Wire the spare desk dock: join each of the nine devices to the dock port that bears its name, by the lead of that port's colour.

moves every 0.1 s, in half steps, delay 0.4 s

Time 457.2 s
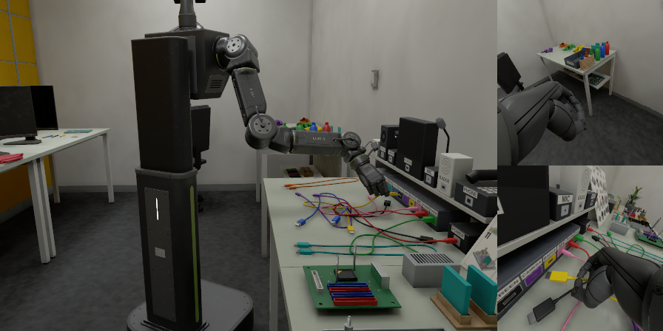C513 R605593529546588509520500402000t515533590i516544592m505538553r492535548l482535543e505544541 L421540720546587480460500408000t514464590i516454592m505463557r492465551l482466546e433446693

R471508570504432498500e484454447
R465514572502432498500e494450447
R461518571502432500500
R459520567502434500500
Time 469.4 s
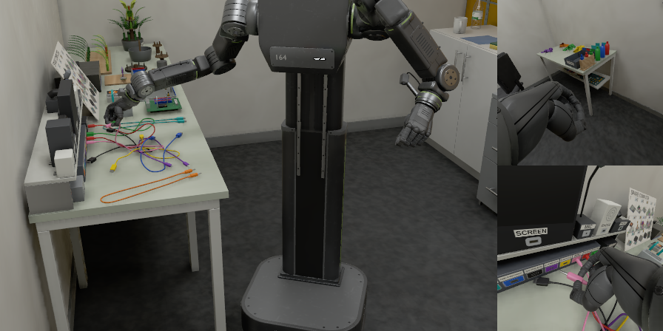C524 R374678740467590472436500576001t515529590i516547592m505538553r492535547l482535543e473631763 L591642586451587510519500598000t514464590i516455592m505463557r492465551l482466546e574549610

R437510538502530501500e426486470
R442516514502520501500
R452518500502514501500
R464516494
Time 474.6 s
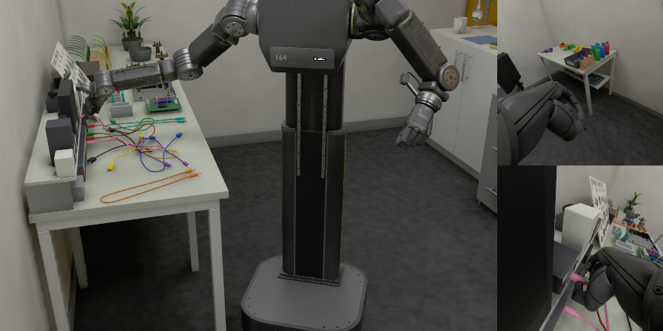C524 R346679754458590488472500596001t513529591i515547592m505538552r491537547l482535543e446629747 L591642586451587510519500598000t514464590i516454591m505463557r492465551l482466546e574549610

R501498502t501507497i501493497
Rt500499500i500501500
Rt500499500
Rt500498500i500502500
R501498502t500498500i500502500
R512488503t500496499i499504499
R523476507500498500500
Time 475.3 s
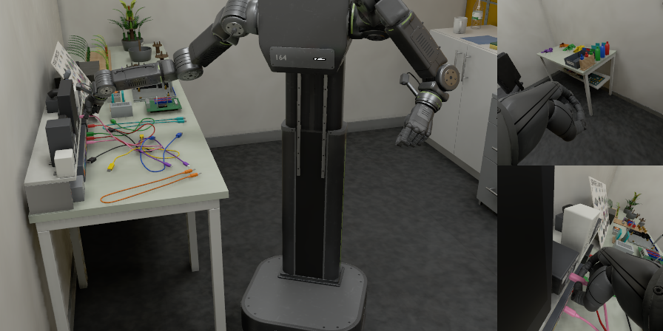C524 R346679754458590488472500596003t513527591i515548593m505538552r491537547l482535543e446629747 L591642586451587510519500598000t514464590i516454591m505463557r492465551l482466546e574549610

R543466511500496500500t501499500m500499502r500500501l500500501e542498542
R559460511500490500500t501502500i500501500m500498506r500498505l501497503e557498552
R577466494500480500500m500498506r500499503l500499503e577502558
R586478469500470500500m500499506r500498505l501498503e586504555
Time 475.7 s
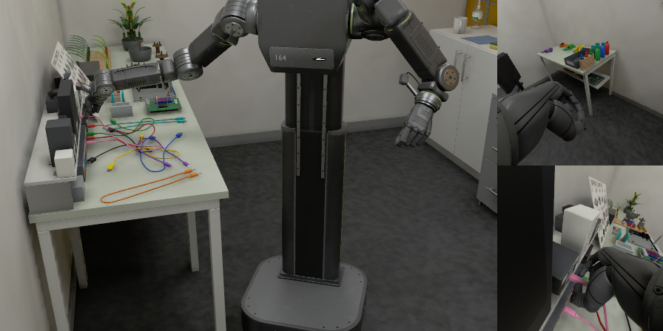C524 R347677755458590488472500596008t513524590i515552592m505538552r491537547l482535543e447629749 L590642586451587510519500598000t514464590i516454591m505463557r492465551l482466546e574549610

R580502434500460500500m500500504r500500503l500500504e577510537
R564526411498456499500m500500503e557512519
R539550409498458499500r500500502e533516501
R518566424498462499500m500500501l500500501e513516491
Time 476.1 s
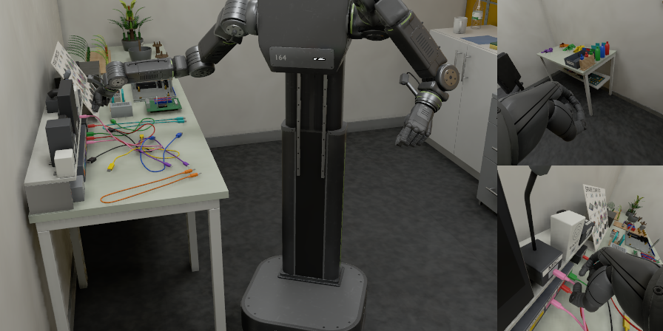C524 R359671754459590484462500593006t514526590i515553592m505536559r491535551l482533546e460629759 L591642586451587510519500598000t514464590i516454591m505463557r492465551l482466546e574549610

R499578448498468499500e495516482
R487582467498474499500r500499501l501500501e484516476
R478584481500478500500e475516472
R475582486500480500500e468514468
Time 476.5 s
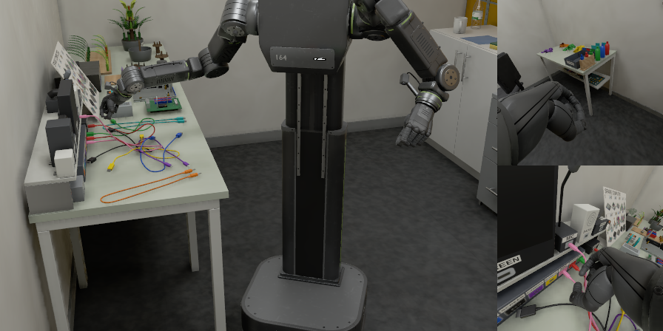C524 R368678739465590474440500580006t514526590i515553592m505536562r491535554l482533549e467632760 L591642586451587510519500598000t514464590i516454591m505463557r492465551l482466546e574549610

R476570491500484500500e469512470
R481552494500488500500e474508476
R490530497e484506485
hold
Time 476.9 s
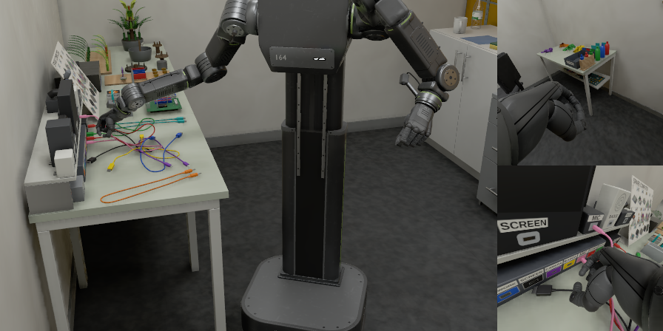C524 R365694733469590469429500571006t514526590i515553592m505536562r492534555l482533550e464634756 L590642586451587510519500598000t514464590i516454591m505463557r492465551l482466546e574549610

hold
hold
hold
R497508495499496502500
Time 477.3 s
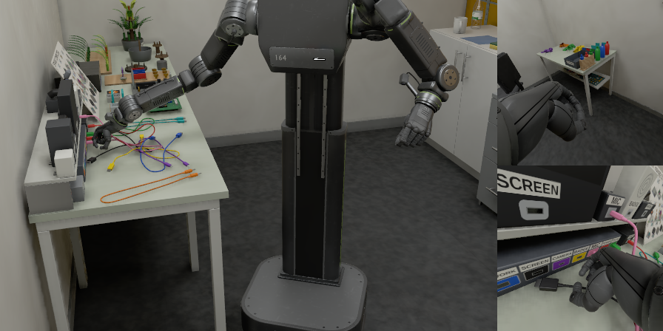C524 R362701732471590467425500567006t514526590i515553592m505536562r492534555l482533550e460636752 L590642586451587510519500598000t514464590i516454591m505463557r492465551l482466546e574549610

R493518488499492502500t501502499i501497498
R491526483500490500500t501501501i500499500
R492526485500490500500t501503499i501496499l500500499
R495524490t501507497i501493497m500500498r500500498l500500498
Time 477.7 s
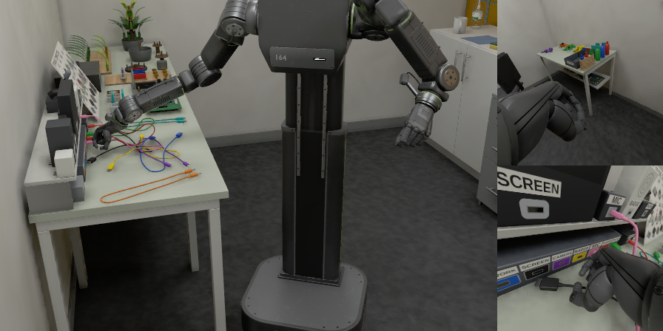C524 R362701732471590467425500566006t514526590i515553592m505536562r492534555l482533550e460636752 L590642586451587510519500598000t514464590i516454591m505463557r492465551l482466546e574549610

R499522496500496500500t500499500i500501500m500500501r500500501l500499500
R502514499r500500501l500500501
Rt499496502i499505502
hold
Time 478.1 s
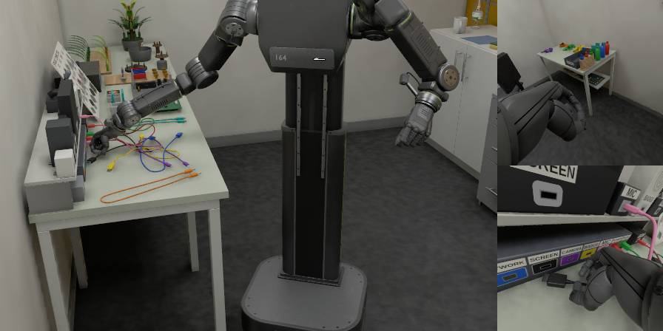C524 R360706729473590466421500562000t515529589i516548590m505536561r492534555l482533549e457637749 L590642586451587510519500598000t514464590i516454591m505463557r492465551l482466546e574549610

hold
Rt500503500i500498500
Rt500505500i500496500
Ri500495500
Rt500503500i501495500
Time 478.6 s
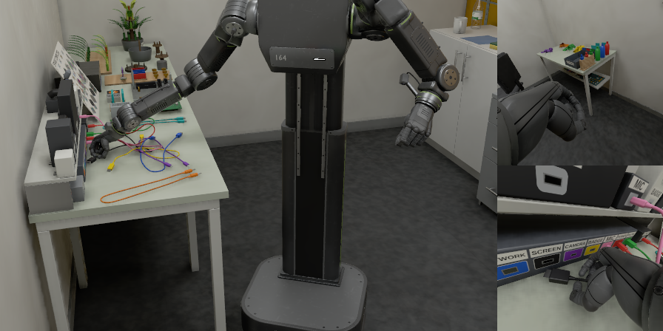C524 R360708729473590465421500561004t515528590i515552591m505536563r492534556l482533550e456637747 L590642586451587510519500598000t514464590i516454591m505463557r492465551l482466546e574549610

Rt500502500i501495500
Rt500503500i501495500
Ri500495499
Rt499504500i500495499
Rt500502498i501497498
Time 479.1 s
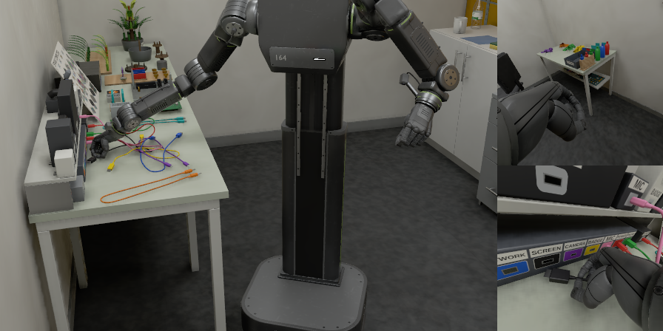C524 R360708729473590465421500561000t515532590i516546592m505536563r492534556l482533550e457637747 L590642586451587510519500598000t514464590i516454591m505463557r492465551l482466546e574549610

Rt501508496i502492495m500500498r500500498l500500498
Rt501513492i503487491m500500497
Rt501514492i502487491r500500497l501500498
Rt500510494i500490493m500500497l501501498
R501500502m500500497r500500498
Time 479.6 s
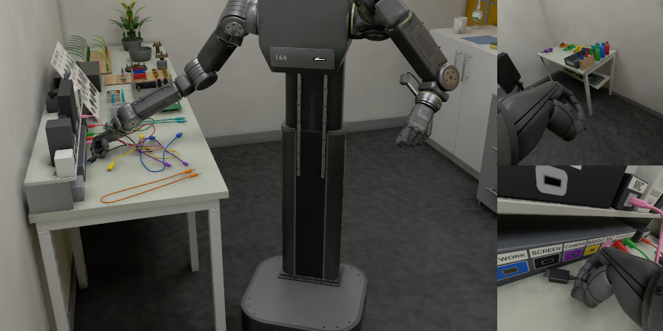C524 R360708729473590466421500561000t516532591i518544592m505536562r492534555l482533549e457637747 L590642586451587510519500598000t514464590i516454591m505463557r492465551l482466546e574549610

Rt501511494r500500498l500500498
R508496500500494500500i502489493m500500497r500500498l500500498
R517492499500486500500t501512493i502488492r500500498
R529492492500474500500t501510494i502490494m500500497r500500498l500500498
R542494485498464501500t501509495i502491495r500500498
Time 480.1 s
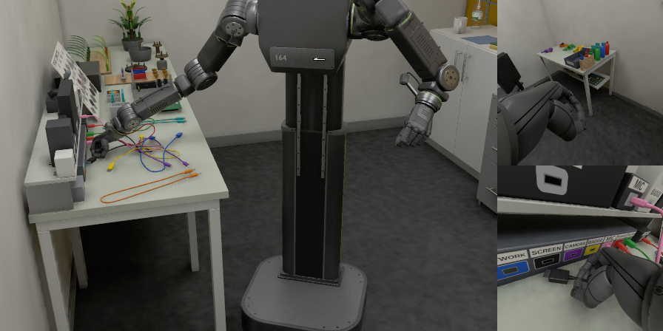C524 R360708729473590465421500561000t516532591i517544592m505536558r492534552l482534547e456637747 L590642586451587510519500598000t514464590i516454591m505463557r492465551l482466546e574549610

R552496480498456501500t501510494i502491494m500501498r500501498l500501498
R557496477500452500500t501512493i502489493
R547500481500460500500t501513492i503487492r500501499
R533502487498470499500t501515490i503486490m500501499r500501499
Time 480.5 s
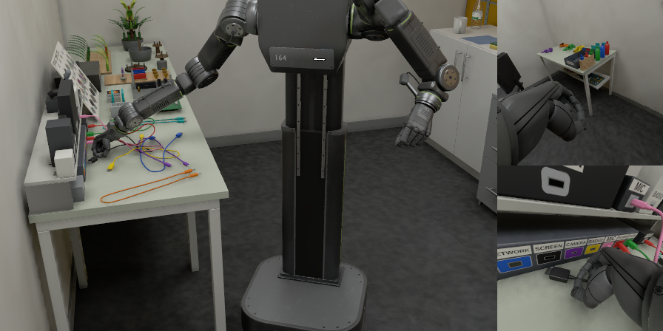C524 R363708728477590463415500553000t515532591i516544592m506536555r492534550l482534545e458634753 L590642586451587510519500598000t514464590i516454591m505463557r492465551l482466546e574549610

R518502495498482499500t502517489i503484488
Rt501513492i503488492
Rt501509495i502492495r500501499l500501499
hold
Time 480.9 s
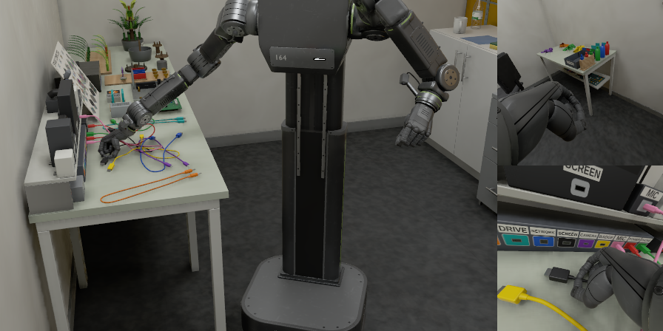C524 R372708724487590458404500529000t515532591i516544592m505537553r492535548l482535543e458627759 L591642586451587510519500598000t514464590i516454591m505463557r492465551l482466546e574549610

hold
Rt500507496i501494496m500500501r499500500l500500501
Rt499499498i500502498m500498503r499500503l500500502
Rt499491500i499512500m500500505r500498507l501498505
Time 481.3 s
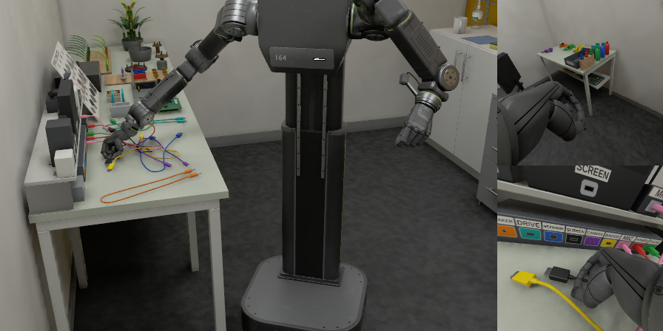C524 R374708723490590457403500524000t515532591i516544592m506538552r492536547l482536542e457625760 L590642586451587510519500598000t514464590i516454591m505463557r492465551l482466546e574549610

Rt499487500i498514500m500499505r500499505
Rt499488501i498513500m500500504l500499503
R502500501i499506500m500500505r500500502
Rt500498500m500500504l500500501
Rl500500501
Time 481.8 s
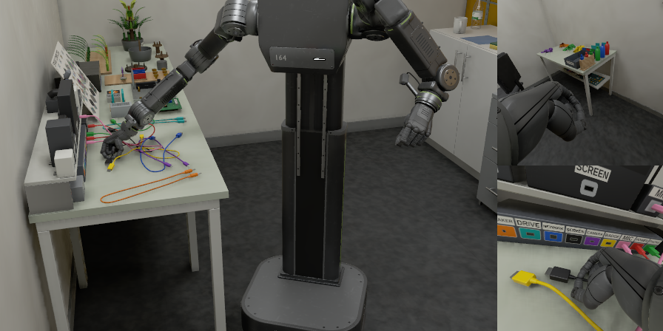C524 R374708723490590457403500524003t514528590i515551591m506537556r491534551l482534546e457625760 L590642586451587510519500598000t514464590i516454591m505463557r492465551l482466546e574549610

Rr500500502l500500501
Rl500500501
R502488501
R502472501i500499500
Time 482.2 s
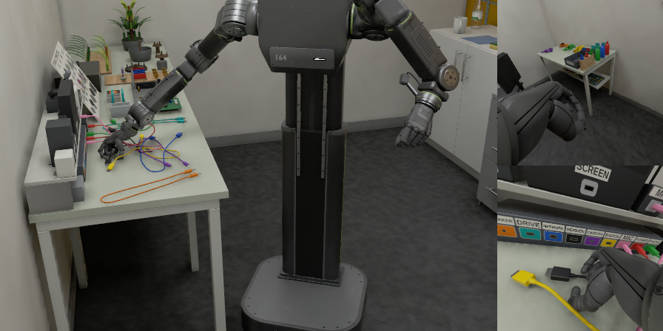C524 R374708723490590457403500524016t514519590i514560591m506537562r492534554l482534548e457625760 L590642586451587510519500598000t514464590i516454591m505463557r492465551l482466546e574549610

R507462490
R517464472498498501500
R529472452496498501500
R535484437493496502500e530522498
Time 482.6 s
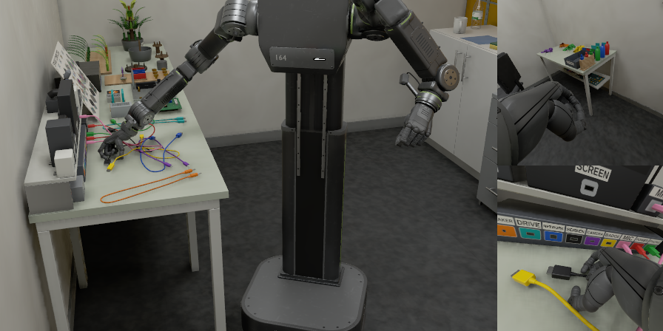C524 R374706723490590457403500524016t514520590i514559591m506537562r492534555l481534549e457624761 L590642586451587510519500598000t514464590i516454591m505463557r492465551l482466546e574549610

R536492434493496502500
R534496443493496502500
R524496461
R512498481
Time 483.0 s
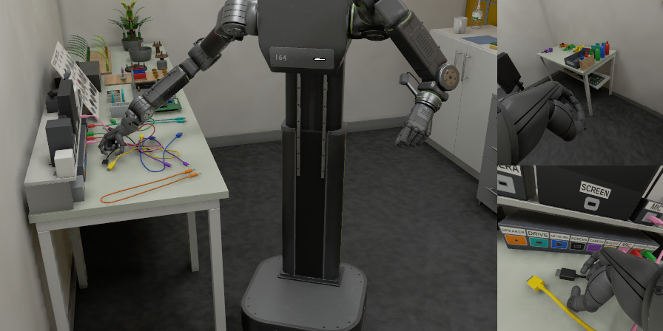C524 R377701718490589456403500523016t514520590i514559591m506537562r492534555l481534549e462626763 L590642586451587510519500598000t514464590i516454591m505463557r492465551l482466546e574549610

hold
hold
hold
hold
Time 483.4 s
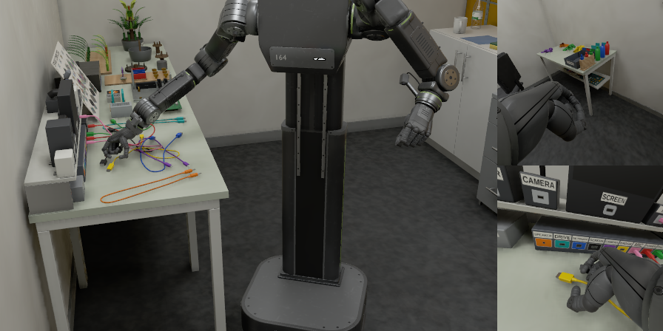C524 R382701708490588453402500521016t514520590i514559591m506537562r492534555l481534549e466630761 L590642586451587510519500598000t514464590i516454591m505463557r492465551l482466546e574549610

hold
hold
hold
hold
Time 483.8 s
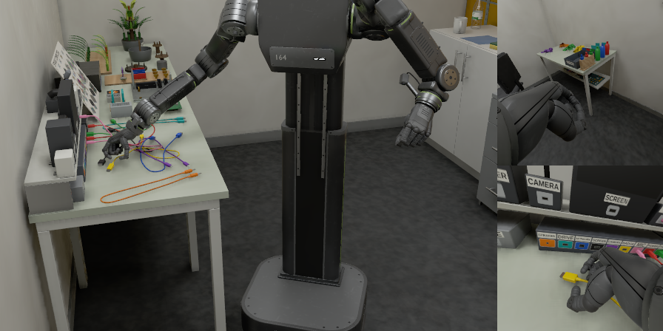C524 R382701707490587453402500521016t514520590i514559591m506537562r492534555l481534549e466630761 L590642586451587510519500598000t514464590i516454591m505463557r492465551l482466546e574549610

hold
hold
hold
hold
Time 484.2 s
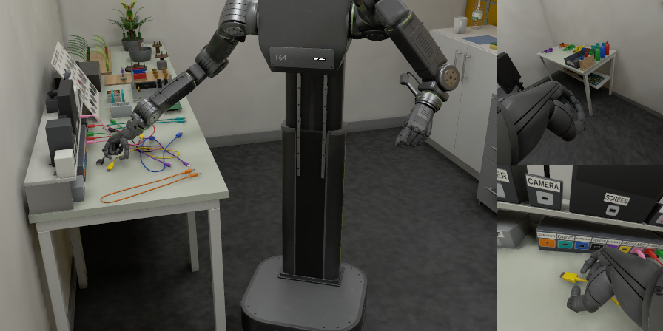C524 R382701708490587453402500521016t514520590i514559591m506537562r492534555l481534549e466630761 L590642586451587510519500598000t514464590i516454591m505463557r492465551l482466546e574549610

Li500503499
hold
hold
R498498499509502498500
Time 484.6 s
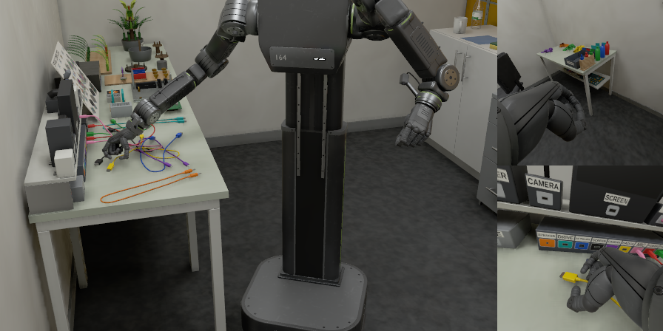C524 R382701708490588453402500521016t514520590i514559591m506537562r492534555l481534549e466630761 L590642586451587510519500598000t514464590i516454591m505463557r492465551l482466546e574549610

R495500496519504499500 Li501502499
R488500490532506497500
R483502489541508495500
R483506489540510497500
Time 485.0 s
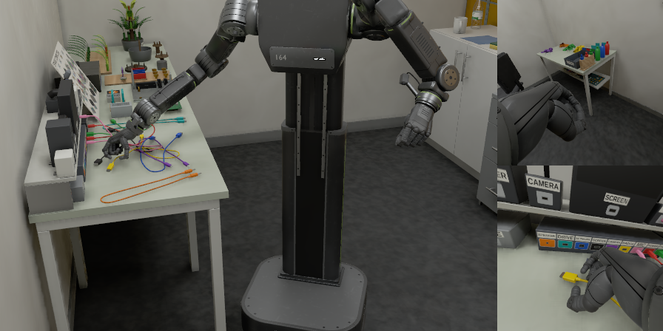C524 R382701708490588454402500521016t514520590i514559591m506537562r492534555l481534549e465630761 L590642586451587510519500598000t514464590i516455592m505463557r492465551l482466546e574549610

R485512494532508497500
R493520496
R498526499e489510482
R502520501502500501500e495506490
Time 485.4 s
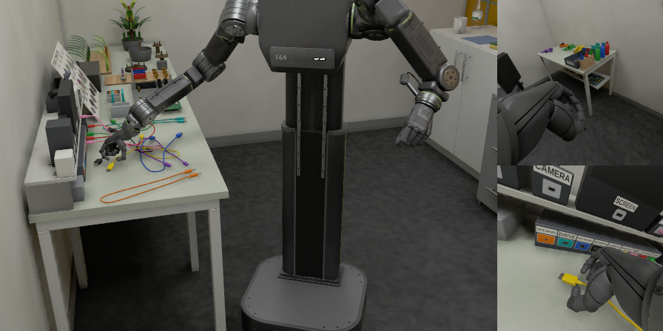C524 R379702706490597477403496526016t514520590i514559591m506537562r492534555l481534549e462634755 L590642586451587510519500598000t514464590i516455592m505463557r492465551l482466546e574549610

hold
hold
hold
R502500501t500502500i500497500l501499501
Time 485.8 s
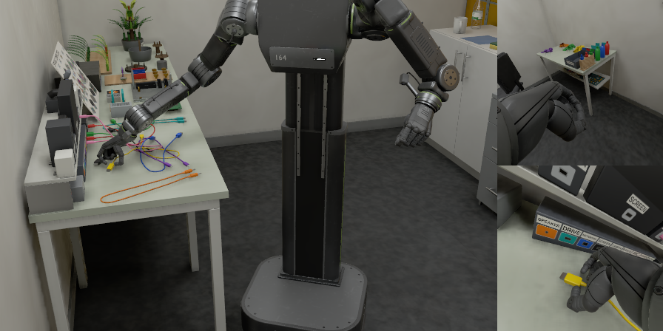C524 R378707706491598483404496527016t514520590i514559591m506537562r492534555l481534549e460636752 L590642586451587510519500598000t514464590i516455592m505463557r492465551l482466546e574549610

R500502500t500505500i500495500
hold
R502498501i500495500
R502484501i501495500
R501470502500502500500t500502500i500495500
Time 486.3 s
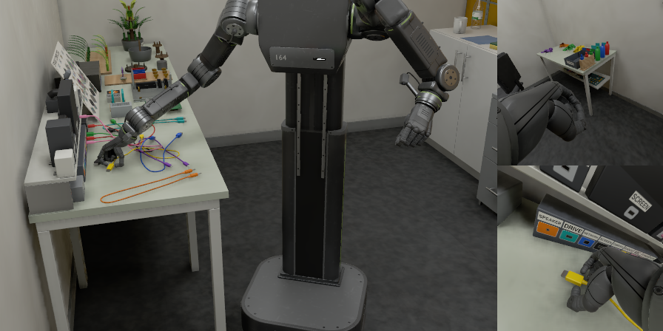C524 R378707706491598483404495527013t514521590i514556591m506537562r492534556l482533550e460636751 L590642586451587510519500598000t514464590i516455592m505463557r492465551l482466546e574549610

R500456506498506501500t501502500i501495500
R498450514495512503500t501504498i501495497
R494460527491528503500t502516492i503485490m500500498r500500498l500500498
R488472540486542506500t503525484i505478482m500500497
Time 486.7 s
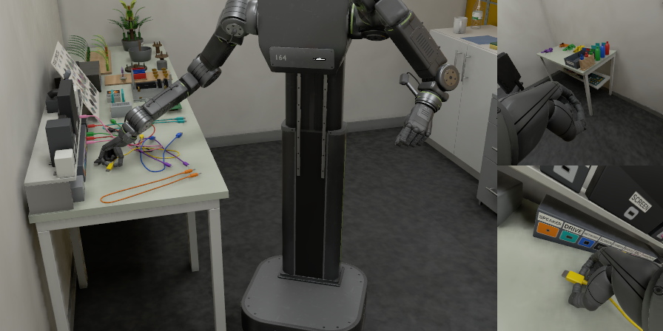C524 R378704706490598483404495527006t514525591i515551592m506537562r492534556l482533550e459635752 L590642586451587510519500598000t514464590i516455592m505463557r492465551l482466546e574549610

R484484547481552509500t504527482i506476480r500500497e529528486
R482488553480556513500t504528481i506475479m500500497l501500498e529532479
R480490559483560516500r500500498e526534474
R478490568485562514500t503527480m500500497r500500498l501501498
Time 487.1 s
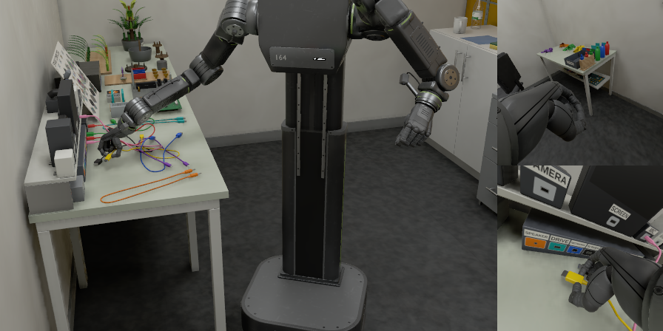C524 R376697711484596478411495545005t515526590i516550592m506537560r492534554l482533548e462636754 L590642586451587510519500598000t514464590i516455592m505463557r492465551l482466546e574549610

R470490581490562514500i507474478r500500498l500500498
R462490593492562512500
R459494596495558511500m500500498r500500498l500500498
R461498589498552508500
